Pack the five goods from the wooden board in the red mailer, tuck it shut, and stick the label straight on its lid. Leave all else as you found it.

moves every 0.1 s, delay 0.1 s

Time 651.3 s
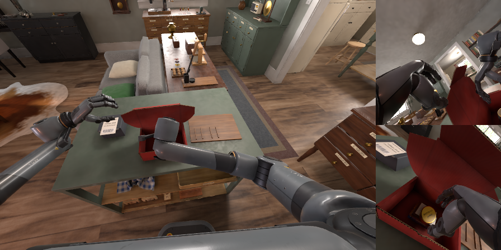C550 R478640346496600500484500599059t517509624i527584625m506584625r484584621e566610292 L422607355574553542460585464046t517484624i526423625m506422625r485423621e382587246 E496550

R543492508500502511500t500511500i499489500m500489500r501489500 L491500499485491494500t500496500i500505500m500506500r500505500
R545495510499502511500t500508500i499494500m500495500r500495500 L493501500486491494500t500496500i500505500
R544496510499503511500t500502500i499494500m500496500r500496500 L494503501486491494500t500496500
R544495510499503511500t500503500e540494475 L495503501485491494500t500496499m500502499
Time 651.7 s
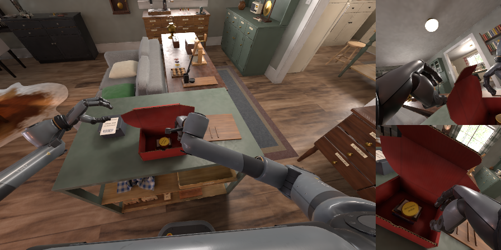C550 R495637350479598499488498599034t517522624i526572625m506572625r485572621e584610285 L417607355574555540474577442034t517479624i526429625m506430625r485429621e379583240 E496550

R544495510499502511500i500496499 L497503501485491494500t501489498i500506499m500503499
R541494510500502512500t500501500i500500499 L499503501486491494500t500499500i500501500m500499500
R536493511500503512500t500501500 L500503502486491494500i500499500m500499500
R529492513499503512500i500501500 L500503502486491494500
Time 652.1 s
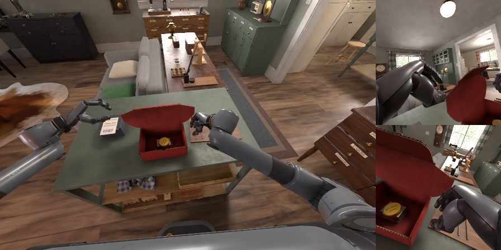C550 R512635354462592499491498600030t517523624i526569624m506570625r485570621e600607273 L416609356573556538490564424025t517473623i525432624m506431624r485430621e378579236 E496550

R523490514499503512500 L501504502486491494500
R516487516499503513500 L501504503486491493500
R510486517499503514500 L502504503485491494500
R505485518499503514500 L502504503485492494500
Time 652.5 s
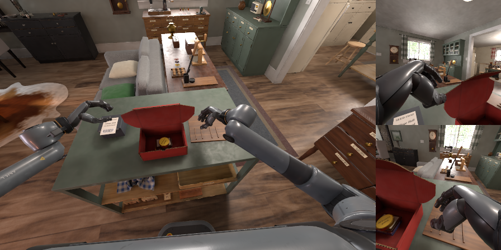C550 R520629361445583500496498600030t517523624i526570624m506570625r485570621e606605268 L417610357574557535507546412030t517476624i526430625m506430624r485430621e377575234 E496550

R501484519499503513500 L502503502486492494500
R498482520500503514500 L502503503487492495500
R496483519500503514500 L503505503487492495500
R495485518499503513500 L504504503487492495500
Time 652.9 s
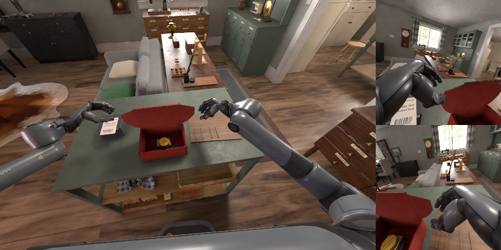C550 R519621370427568502501499600030t517523624i526570624m506570625r485570621e604605270 L418612358575558532523523405030t517476624i526430625m506430624r485430621e375567236 E496550

R494489515499502511500 L505505503488492495500
R491495511500501508500 L505505504489493495500
R488502507500501505500 L507506504490494496500
R485506504 L510508505492496497500
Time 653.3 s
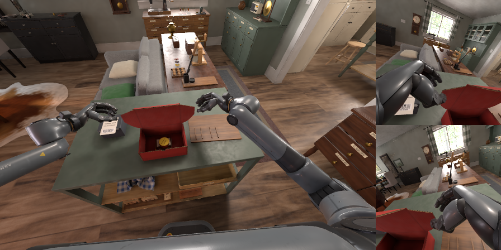C550 R516618375419559502503500600030t517523624i526570624m506570625r485570621e601607273 L420614359576557531533506406030t517476624i526430625m506430624r485430621e374563238 E496550

R485509502 L513511505495498498500
R484511501 L516512506
R485511500e490506502 L517513506
R491506500e495503501 L511507505
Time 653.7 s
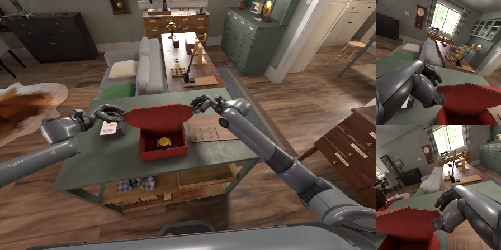C550 R508622376419558503504500600030t517523624i526570624m506570625r485570621e595610274 L427620362577557529536500407030t517476624i526430625m506430624r485430621e375566244 E496550

Re498501500
hold
L500500499
hold
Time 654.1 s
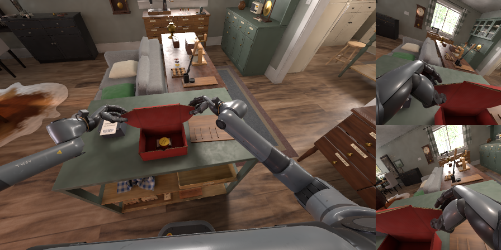C550 R508623376419558503504500600030t517523624i526570624m506570625r485570621e594611275 L428620363577557529536500407030t517476624i526430625m506430624r485430621e375567244 E496550

hold
hold
R501500500
hold
hold
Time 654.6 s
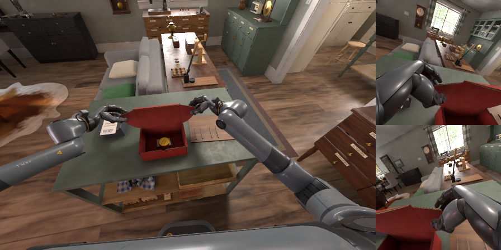C550 R508623376419558503504500600030t517523624i526570624m506570625r485570621e595611275 L428621363577557530536500407030t517476624i526430625m506430624r485430621e375567244 E496550

hold
R499501500t500505500i500496500m500495500r500495500 Lt500495500i500505500m500504500r500505500
L501500500
Rt500505500i500496500m500495500r500495500 Lt500495500i500505500m500504500r500505500
Rt500504500i500496500m500495500r500495500 Lt500496500i500505500m500504500r500505500
Rt500504500i500496500m500495500r500495500 L500500500t500496500i500505500m500504500r500505500
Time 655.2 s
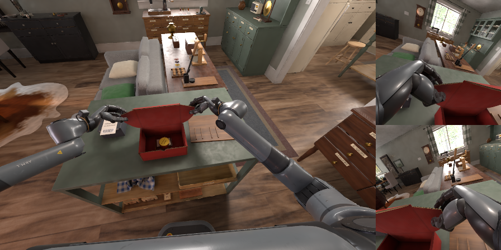C550 R508623376419558503504500600021t517528624i525566624m506565625r486566621e594611275 L428621363577557529536500407021t517472624i525435625m506434624r486434621e375567244 E496550

Rt500505500i500496500m500495500r500495500 Lt500496500i500505500m500504500r500505500
Rt500505500i500496500m500495500r500495500 Lt500495500i500505500m500504500r500505500
Rt500505500i500496500m500495500r500495500 Lt500495500i500505500m500504500r500505500
R500500500t500505500i500496500m500495500r500495500 Lt500495500i499505500m500504500r501506500
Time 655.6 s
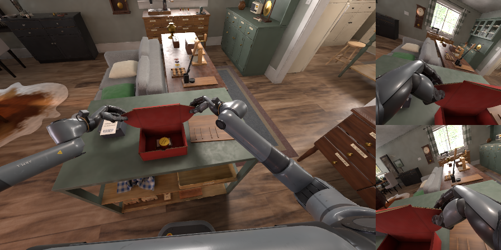C550 R508623376419558503504500600010t517533624i525561624m506559625r486560621e594611275 L428621363577557529536500407011t517467624i525441625m506439624r486440621e375567244 E496550

Rt500505500i500496500m500495500r500495500 Lt500495500i499506500m500504500r500501500
Rt500500499i500496500m500495500r500500499 Lt500499500m500505500
Rt500499499i500495500m500499499r500501500 Lm500505500
Ri500495500m500500499 L500500500500499500500t500501499i500501499m500505500
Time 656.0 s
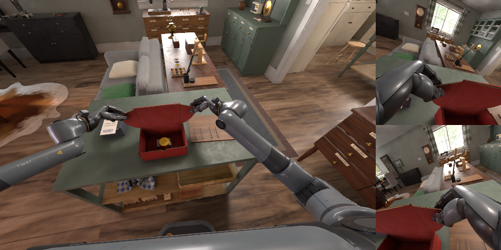C550 R508623376419558503504500600003t517536624i524556625m506554625r487556621e594611275 L428621363577557530536500407002t517463624i524446625m506444624r487443622e375567244 E496550

Rt500505499i500499499m500498499 Lt501492498i500504499m500500499r500502499
Rt501511497i500498498m500496499r500498499 Lt501485496i499507498m500500499
Rt502516495i500495497m500494498r500497499 Lt502481494i499509497m500502498r500503499
Rt502516494m500493497 Li499510496m500504498r500502499
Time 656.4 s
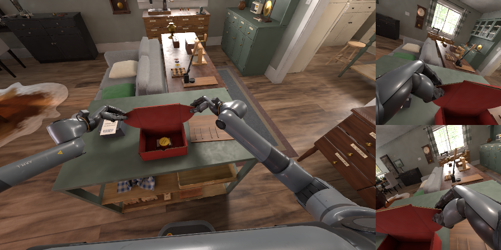C550 R508623376419558503504500600000t517537623i524553624m506554625r487557621e594611275 L428621363576557530537500407000t517462624i524447625m506445625r487443621e375568244 E496550

R500500499500502500500t502515495i500494498 L502501498500498500500i499511495m500505497
R501500494500508500500 L504501494500492500500m500505498
R501500488499514500500 L505500489500487500500
R499500486499517501500 L506500487500484500500
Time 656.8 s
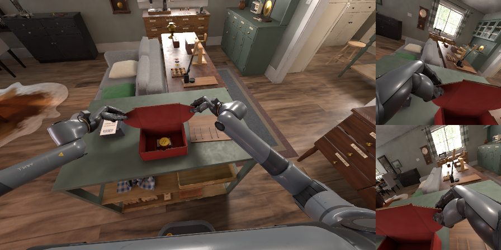C550 R508623375419558507509500600000t517538623i524552624m506554625r487556621e593613272 L429621362575557534542500409000t517461624i524447625m506445624r487444621e376572241 E496550

R498500487500517501500 L506500488500483500500
R496501488500517500500e470520475 L508500490500483500500e513532483
R494501488499517500500 L510500491500484499500e515531488
R491502487499516501500 L513500491500484499500e518533492
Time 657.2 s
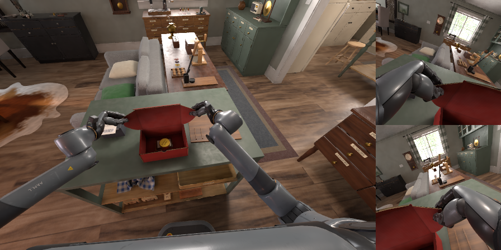C550 R508623371423558527533500594000t516538623i524552624m506554625r487556621e581623260 L430620357564558551562501422000t516461623i524447625m506445625r487443621e380586232 E496550

R488502487499516501500 L516501492500484499500e520534497
R485503488499516501500e470508486 L518501494500484499500
R482503490499516500500e477504494 L520501496500484500500
R479504492499515500500e481502501 L523501499500485500500
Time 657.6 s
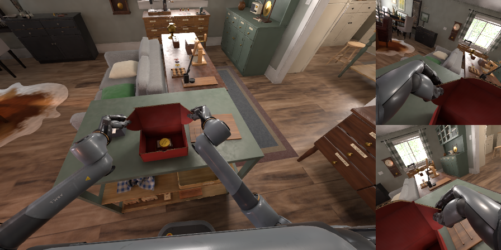C550 R504622366432558545555501583000t517539623i524554624m506553625r487554620e568628253 L435620354550557565579500439000t517460623i524446625m506446624r487445620e388599230 E496550

R475504494499514501500e482500508 L525501502500486499500
R473503497500511501500t501513495i499491496m500496498r500499500e486499515 L525501506500489499500
R475503500500507500500t500514495i499492497e490498517 L523501507500493500500m500501499
R483504501e494498511 L517502506
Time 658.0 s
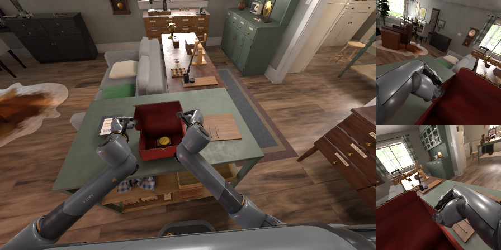C550 R496622364444557560573500568001t519537623i524557625m506553624r487554620e560628257 L443620355533557575592501460001t519461624i524442626m506446624r487445620e401613239 E496550

Re498499504 Lt498485494m500504498
R492504500499497501500t497514495r500499500
hold
hold
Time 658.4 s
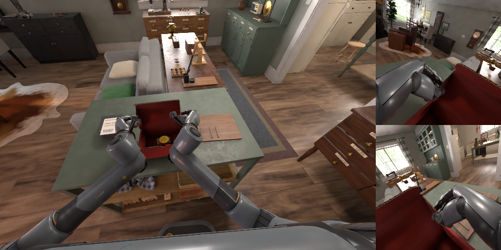C550 R495622364446557562575500566002t520537623i524558625m506554625r487553620e559628257 L445620355530557576593501463002t520461624i525440627m506445624r487445620e402614240 E496550

R501504498499489501500t498508498i499494498m500497499e524498502 L499502497499511499500t498492497i499511497m500502499
R509504494499481500500t500501500i500499500m500499500e543496499 L492503491499519499500t500499500i500501500m500501500
R513504494500477500500t500499500i500501500m500501500r500502500e548493496 L489503489500522499500t500501500i500499500m500499500r500499500
R515503496500478500500t501498500i500502500m500502500r500503500e546490497 L487502491500522500500t501501500i500498500m500497500r500498500
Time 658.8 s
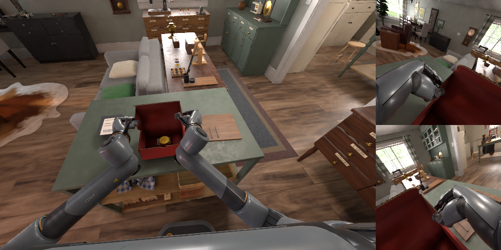C550 R497622362440558555567500574003t519537624i524558625m506554625r487552620e568627257 L443620353539558572588501452002t519461624i525440627m506445624r487445620e397609234 E496550

R516502500501479500500i500502500m500503500r500504500e546486502 L484502495500521500500t500502499i500498499m500496500r500497500
R515500504501479500500t500497500i500502500m500504500r500503500 L483501498501520500500t500503499i500497499m500496500r500496500
R515499505501480500500t499492500i501507500m500510500r499510500 L483500499501520500500t499508500i501491499m500492500r499492501
R515498504502481500500t498487500i501513499m500514500 L483499499501519501500t498513500i501490498m500488500r499490501
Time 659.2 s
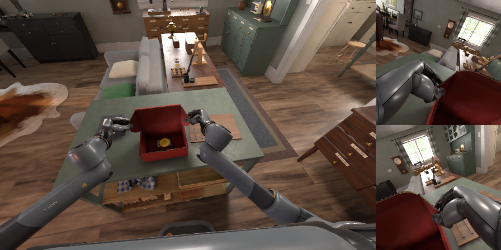C550 R504623361425558531538499592009t520534624i525562625m506558625r487557620e592619259 L436621349561557555566501425009t520464623i525436626m506441624r486442620e382588224 E496550

R515498505502481500500t498484500i501515500m500517500r499513501 L483499501502519501500t498517501i501488499m500485501r499485501
R514498508502481500500t498483500i501515500m500515500r499515501 L483499503502519500500t498518500i501488499m500484500r498483500
R513499511502480499500t499489500i501509500m500512500 L483499506502519500500i501491500m500488500r499486500
R512500513502481499500r499511500 L483499509502518501500
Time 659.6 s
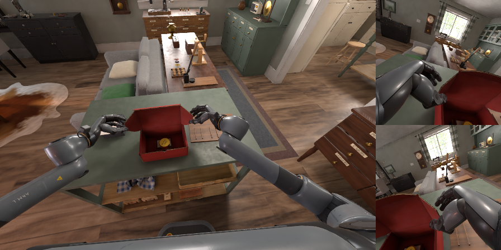C550 R509623363419557513514497599042t517518624i526577625m506575625r485571621e605608265 L430621349573557539546503411040t518481624i526424625m506425625r485426621e377577227 E496550

R510499514502484500500 L485499510502515501500
R507499513501487500500 L487499509502513501500
R506499512501488499500 L489499508501512501500
R507500509501493499500 L492499505500507501500
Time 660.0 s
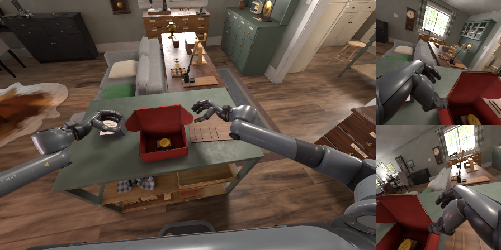C550 R514623367418557494489495599053t517512624i527581625m506582625r484581621e615584279 L424620352579557522523507403053t517488623i527419625m506418624r484418621e374566237 E496550

hold
L500500500
hold
hold
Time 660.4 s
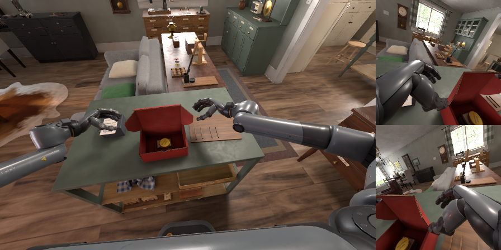C550 R516623370419557490484494598053t517512624i527581625m506582625r484582621e616571286 L422620354580557517517507402053t517488623i527419625m506418624r484418621e375563240 E496550

R499500501
hold
R499500502500499500500e498499503 L501500501501501500500
R497501504501497499500e495488511 L503499504501504500500
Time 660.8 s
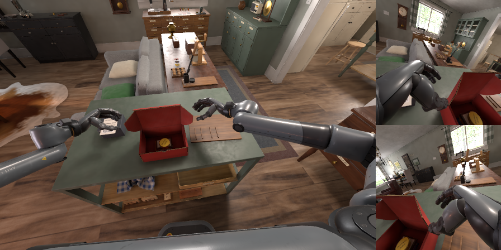C550 R516623370419558490483494598053t517512624i527581625m506582625r484582621e616571286 L422620354580557518517507402053t517488623i527419625m506418624r484418621e375563240 E496550

R495499507501495499500e492481517 L504498508500505501500
R495499510501495499500e491496513 L504499511500506501500
R493498509501494499500 L504499511501506500500
R494499508500494499500 L504498509501506500500
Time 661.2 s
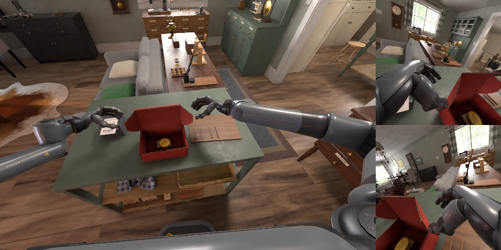C550 R514622372420558486477493597053t517512624i527581625m506582625r484582621e613568291 L424620357581558513510508401053t517488623i527419625m506418624r484418621e375564245 E496550

R493497506501494500500 L507497508500506501500
R485498502501492499500 L517498507500508501500
R476498498501490499500 L526498506500510501500
R470498493500490499500 L531498503500510501500
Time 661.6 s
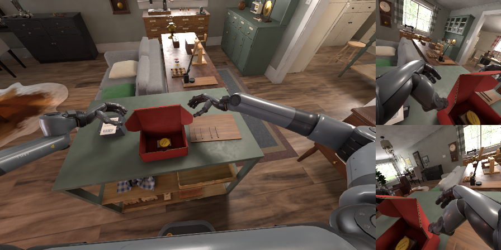C550 R508622374423559476465492593053t517512624i527581625m506582625r484582621e606577295 L429619361581558503498508400053t517488623i527419625m506418624r484418621e377566255 E496550

R469498489500492499500 L532498499501508501500
R473496487502494500500 L530497496502506501500
R480497485504496500500 L524496493504504501500
R489500483509498501500 L516500488509502502500
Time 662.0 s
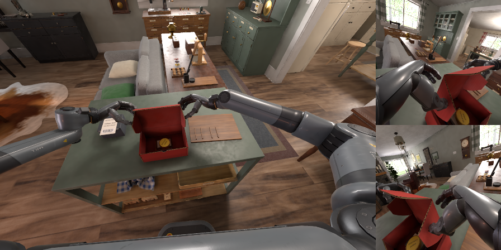C550 R497621370426560468455492589054t516512624i527581625m506582625r484582621e602578298 L441619360580559495487509401053t516488623i527419625m506418624r484418621e378566258 E496550

R498504481514500503500t501500500 L509505483514500502500
R502507479517501504500t501500499 L505508480517500503500
R503509480518501503500t501500499 L504510480518500503500
R503511482518500503500 L503511482518500502500t501500501
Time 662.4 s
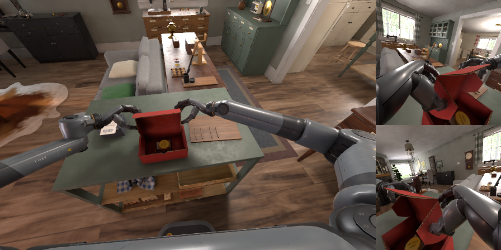C550 R495622363425563479454474585053t516512624i527581625m506582625r484582621e606580294 L446620354578563505484527405053t517488623i527419625m506418624r484418621e377572250 E496550

R504513483518500503500t501500500 L502513483518500502500e510538467
R504515483517500503500 L502515482518500503500e514538469
R505515484516498501500 L501515482516502504500e513529475
R507515486512495497500i500499500 L499515484511506506500t500499500i500502500
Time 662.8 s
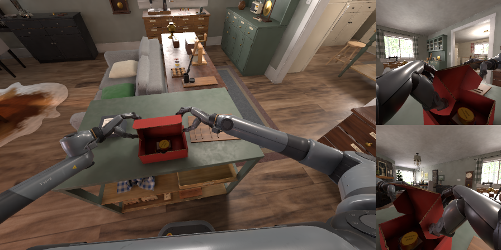C550 R496628356423563495455450574054t517512623i527582625m506582625r484582621e609591282 L447625347575562521482550415054t517489624i527417625m506418624r484418621e381587237 E496550

R508514489508491494500i500498500 L498514487506510509500t500496499i500503500m500501500r500505500
R507514491505488491500t501500501 L497514489501512510500t500490499i500506500m500503500
R506515491502486489500t500500501 L497515489498514511500t501485498i499509499m500504499
R506517490501486488500i500497500 L497516488498514511500t500503500i500501500m500499500r500497500
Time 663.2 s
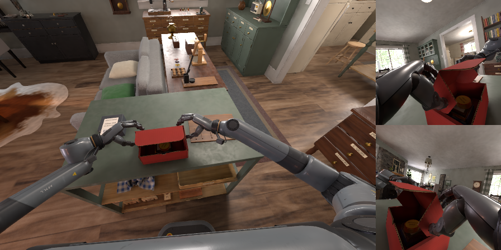C550 R499634350428569495442445560054t517512623i527583625m506582625r484582621e607600275 L446631341570569518465556425050t517485624i527418625m506419624r485422621e381587236 E496550

R506516491502487489500 L496516489498513511500
R504511495501492494500i500496500 L497511493i500498500
R501504498500497498500 L499503498499503502500i500499500r500498500
Rm500498500
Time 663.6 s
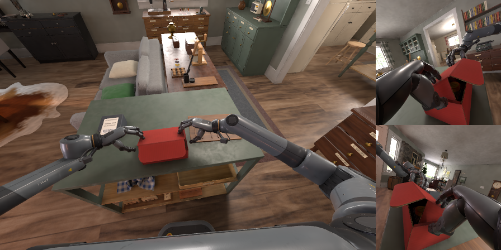C550 R502640346440578485426452547055t517512624i527583625m506583625r484582621e606598278 L444637336562578505446548431051t517486624i527419625m506419624r484419621e379581241 E496550

Rm500498499 Lt500501500
hold
Ri500496499m500497499
R500494502495502501500e503493504 L499492503497497498500
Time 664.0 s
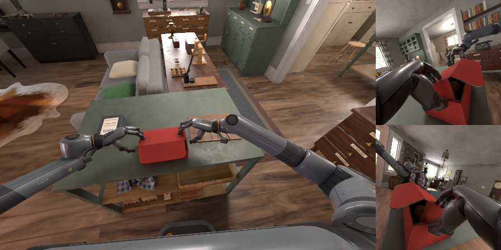C550 R502640346440579485425453547054t517512624i527582625m506583624r484582621e606598278 L444637336562578504445547431053t517488624i527418625m506418624r484418621e379581242 E496550

R500483506489506502500 L496481507491494494500
R500474509487509502500m500500501 L494477512490493493500
R500472509489511501500i500499501 L494480517493494493500
R499474508493512498500i500501501 L493488524501497495500
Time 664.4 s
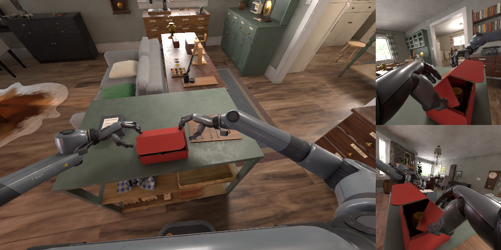C550 R502632349437575479432459561052t517512624i526578624m506581625r484582621e608594281 L443630340568574501454543422053t517488624i527418625m506418624r484418621e377577243 E496550

R498475508498512494500i500503501 L492497532510500498500
R497474507501512492500 L493504535514502500500
R497473505502512492500 L496507532514503502500
R497474506502514492500e496519492 L499508528512505504500
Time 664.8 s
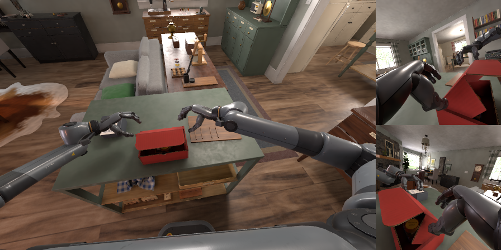C550 R501621353442581489441467574053t517512624i527581625m506581625r484582621e613581284 L440629354570571511455555429053t517488624i527418625m506418624r484418621e381584250 E496550

R499474508502515491500e490525495 L503510523510508507500
R498475508503515491500e487519503 L506512519507510510500
R493478505503515490500e484515510 L507514516505511511500
R486483499503515489500e477514516 L508514514504512512500
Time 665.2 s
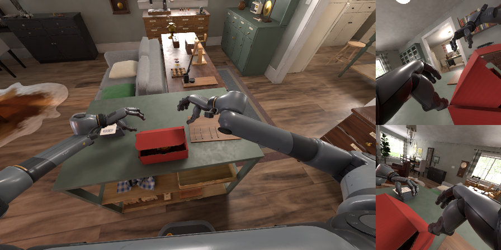C550 R500611357453588504454471584053t517512624i527581625m506581625r484582621e610588284 L441634363563577511441557444053t517488624i527418625m506418624r484418621e387588263 E496550

R476490490503515489500e469514521 L510514513504513513500
R467497482502514488500e460516525 L510514512503513513500
R462501477502514488500e451514528 L510515511503513513500
R460502475502513487500 L509515510503512512500
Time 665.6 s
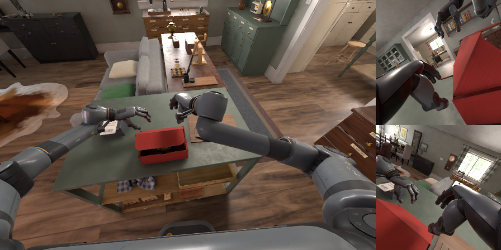C550 R488607351473595518471475592053t517512624i527581625m506581625r484582621e592596295 L445642369548588504419546463053t517488624i527418625m506418624r484418621e396586279 E496550

R459503475502513487500 L509514506501510511500
R461506474503512488500 L508513501500508509500
R470511474503509491500 L507512495498507507500
R480518476503506494500 L508512491497505506500
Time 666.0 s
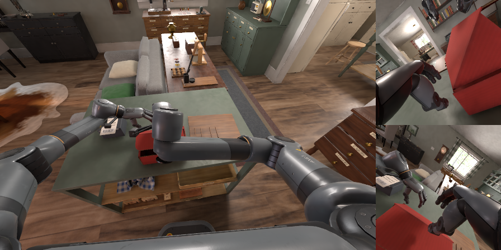C550 R474609341491596525482474595053t517512624i527581625m506581625r484582621e572597303 L448648370537593499410535473053t517488624i527418625m506418624r484418621e401585285 E496550

R490526477503503497500 L508511490497504506500
R497527481503501499500e499508494 L507510491497504505500
R500516489502500500500 L504505495
hold
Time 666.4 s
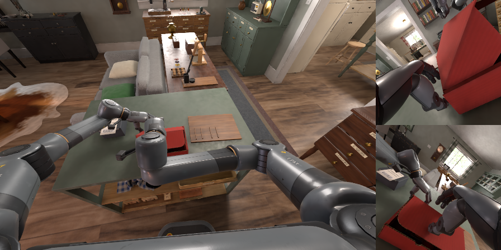C550 R471618333496595530485470594053t517512624i527581625m506581625r484582621e564601302 L451652366529595493406527478053t517488624i527418625m506418624r484418621e402585287 E496550

Rt499500499 L500500500499500500500
Li500501500
hold
R501503501501500501500
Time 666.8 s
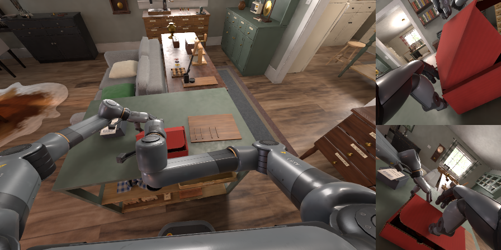C550 R471619333496595530485470594053t516512623i527581625m506581625r484582621e565601302 L451652366529595492406527478053t517488624i527418625m506418624r484418621e403585288 E496550

R503512501505500501500
R504521502509500501500
R503524505509500501500
R501523509508500501500t500500501
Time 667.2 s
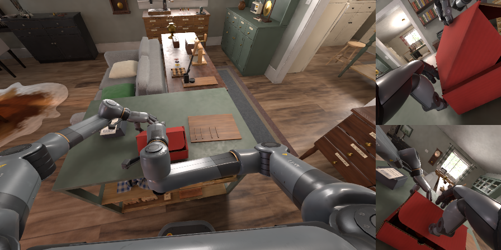C550 R472625334494592538486461591053t517512623i527581625m506581625r484582621e567602300 L451652366529595492406527478053t517488624i527419625m506418624r484418621e403585288 E496550

R499520513505500501500e503499500
R499518513
R499518508499500500500t500503500
R500518502497500500500
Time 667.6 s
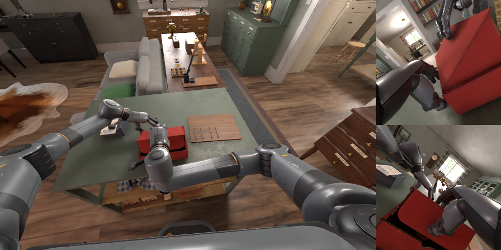C550 R471633338494590543486456589055t517509624i527581625m506581625r484582621e568602300 L451652366529595492406527478053t517488624i527419625m506418624r484418621e403585288 E496550

R501517497496500499500t500504500
R501515496496500499500
R501510497t500502500
Rt501507500i500497500m500497500r501494500
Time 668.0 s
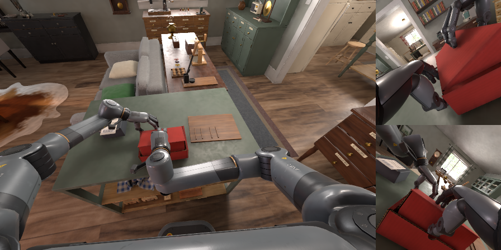C550 R471639337494592539485461591057t516509624i527582625m506583625r484582621e568604298 L451652366529595492406527477053t517488624i527419625m506418624r484418621e403585288 E496550

Rt501509499m500496499 Li500499500
hold
R500502501497500500500t500506500i500498500m500498500r500500499
R500499499490500499500t500500501i500501500m500500501r500501500
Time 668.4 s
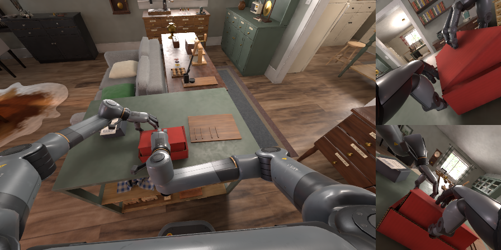C550 R471639337494592539485461591056t517510623i527581625m506583624r485579621e568605298 L451652366529595492406527477053t517488624i527419625m506418624r484418621e403585288 E496550

R500496497484500498500t500498500m500501500r500502500e496497504
R500496494482500497500t500497500i500502500m500502500r500502500
R500499491485500497500t500496500i500502500m500502500r500503500
R500507490492500499500t500496500i500502500m500501500r500503500
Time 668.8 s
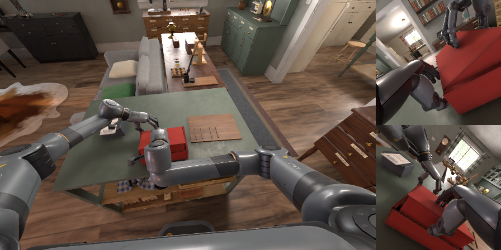C550 R472638333498599517485483597063t517507624i527585625m506587625r484581621e567604298 L451652366529595492406527478053t517488624i527418625m506418624r484418621e403585288 E496550

R501515491499500500500t500493500i501508500m500506500r499510500
R501519493504500501500t500488500i501515500m500511500r499515500
R501519495507500501500t500491499i501512499m500512499r499513500 L500500500
R500517497508500501500t500496499i500505499m500510499r499508500
